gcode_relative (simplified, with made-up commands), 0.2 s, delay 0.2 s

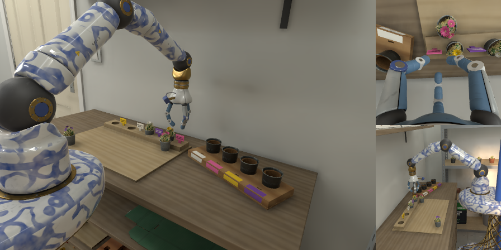R 619 -10 109, 0 -1 -100, 56 83 -1, 39, tips 0 -28 146, 23 14 146, -23 14 146. Base. Camera -167 -523 435, 81 49 -33, 53 -84 5

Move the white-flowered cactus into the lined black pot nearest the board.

G91 G1 X-2.8 Y44.2 Z-0.6 A0.1 B0.0 C1.3 S42.8
